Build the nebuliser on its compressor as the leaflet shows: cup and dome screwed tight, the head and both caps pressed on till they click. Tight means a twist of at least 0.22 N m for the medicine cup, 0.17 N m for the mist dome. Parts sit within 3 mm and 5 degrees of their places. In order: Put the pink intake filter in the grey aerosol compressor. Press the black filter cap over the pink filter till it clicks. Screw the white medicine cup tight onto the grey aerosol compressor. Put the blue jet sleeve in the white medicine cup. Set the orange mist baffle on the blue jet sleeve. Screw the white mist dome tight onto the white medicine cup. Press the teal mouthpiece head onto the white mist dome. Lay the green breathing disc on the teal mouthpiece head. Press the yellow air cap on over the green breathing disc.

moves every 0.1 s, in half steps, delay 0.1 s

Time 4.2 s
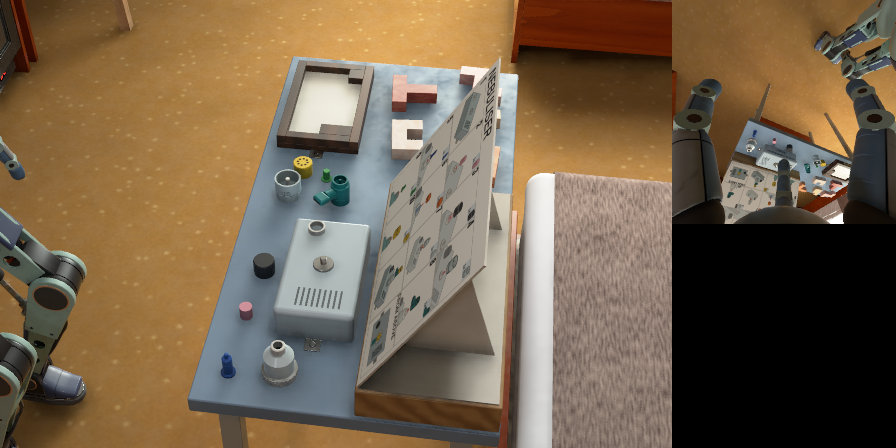C544 R374726500500600499517501599142t500418647i571541647m429541647e341623570

hold
B503502500
B511506500
B522511500
B533517500
B543522500
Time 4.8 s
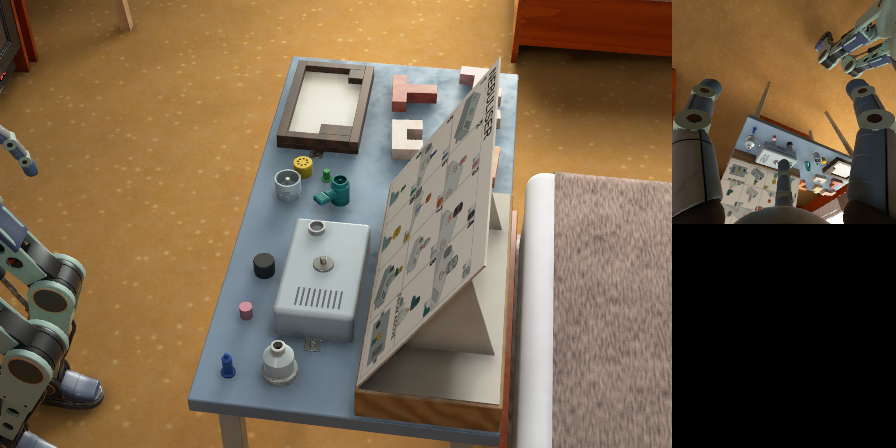C544 R383726503501600499517501599142t500418647i571541647m429541647e351623573

B549526500
B554528500
B556529500
B556530500
B553528500
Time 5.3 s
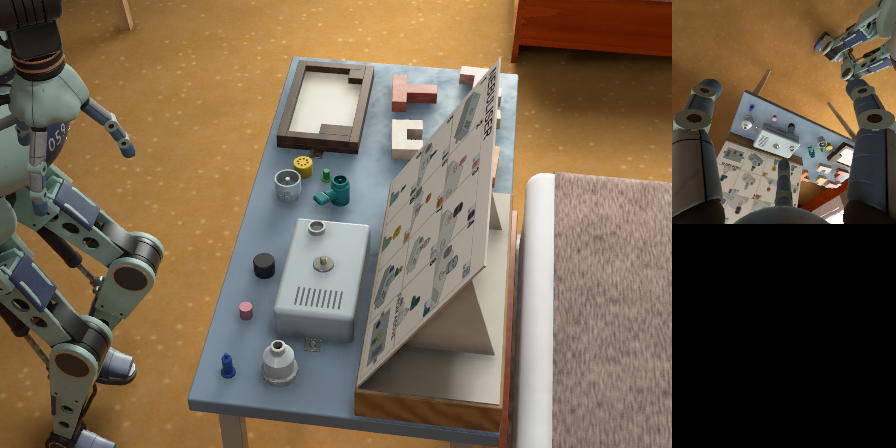C544 R415726513500600499517501599142t500418647i571541647m429541647e382623583

B549526500
B542522500
B534518500
B524513500
B513507500
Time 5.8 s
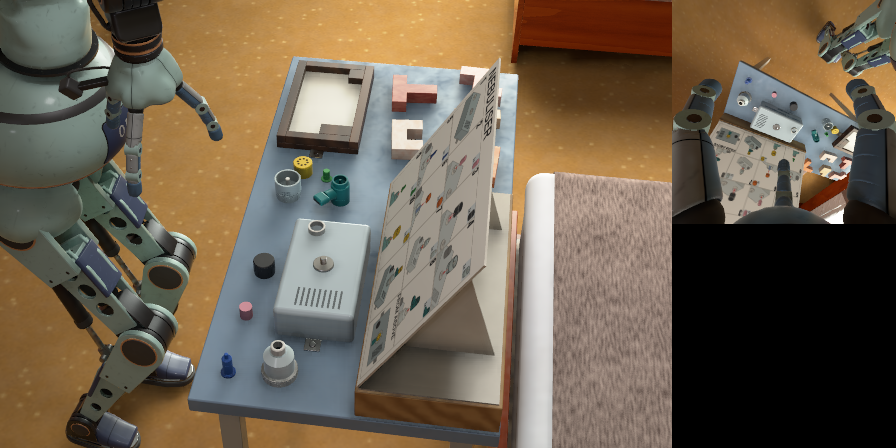C544 R438726521500600499517501599142t500418647i571541647m429541647e405623591

hold
hold
hold
hold
hold
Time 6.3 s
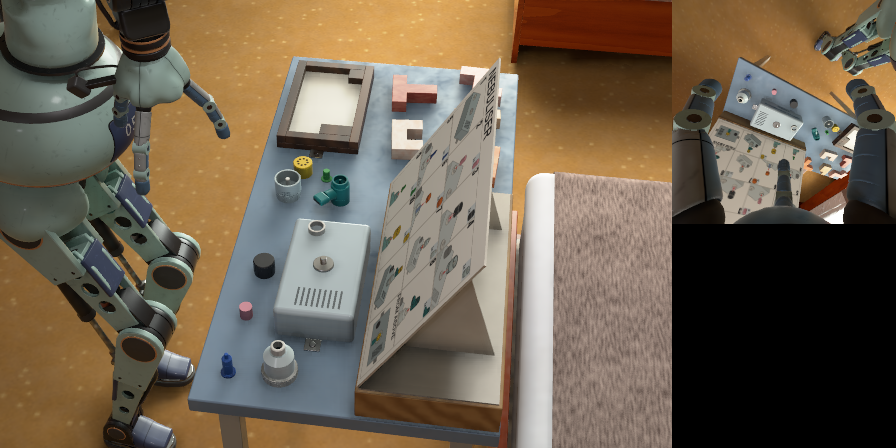C544 R438726521500600499517501599142t500418647i571541647m429541647e406623591

hold
hold
R503508500500506500500t500504500i496498500m504498500
R506518499500512500500t500512500i490494500m510494500
R508528499500518500500i490494500m510494500
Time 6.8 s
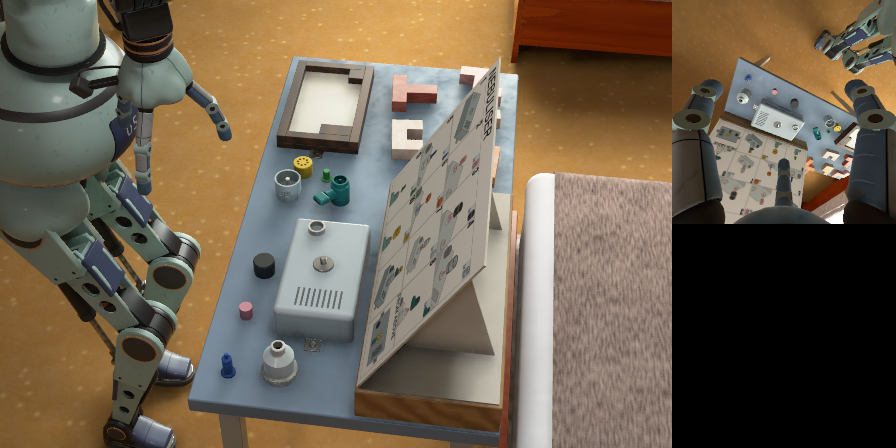C544 R439728521500600499521501598136t500424647i566538647m434538647e406624590

R510534498500522500500t500509499i491495499m509495499
R513540497500526500500t500506500i491495500m509495500
R514546499500530500500t500506500i490495500m510495500
R517550498500534500500t500506500i490494500m510494500
R518554500500536500500t500507500i490494500m510494500
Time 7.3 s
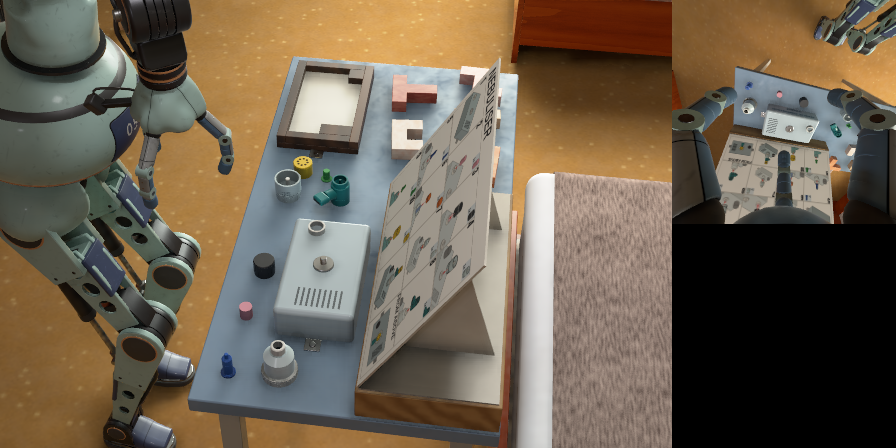C544 R443740521500600500546500589104t500437647i550529647m450529647e411627584

R517556498500536500500t500507500i490494500m510494500
R518554497498536499500t500508500i490494500m510494500
R518554497498536499500t500508500i490494500m510494500
R517554498500536500500t500509500i490494500m510494500
R517556498500536500500t500509500i489494500m511494500
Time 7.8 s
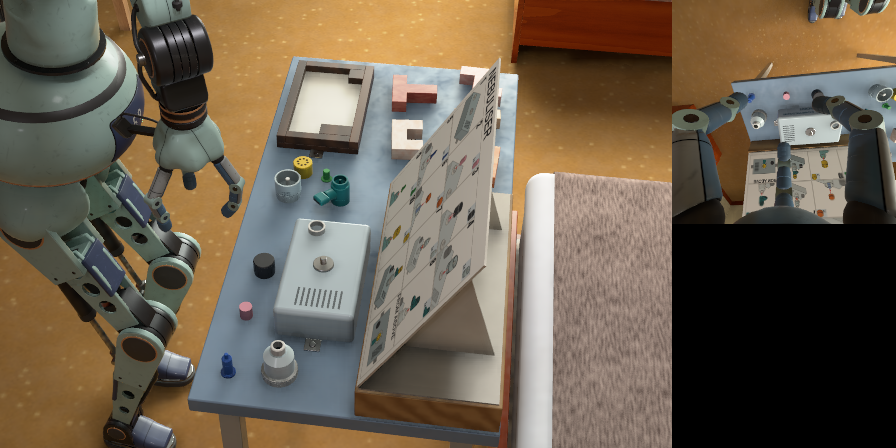C544 R448755520500600500573500568072t500449647i535520647m465520647e418633576

R518554497500534500500t500511500i489494500m511494500
R518554497500536500500t500512500i489494500m511494500
R517554498498536499500t500512500i495497500m505497500
R517554498498536499500t500512500i495497500m505497500
R517554498500536500500t500513500
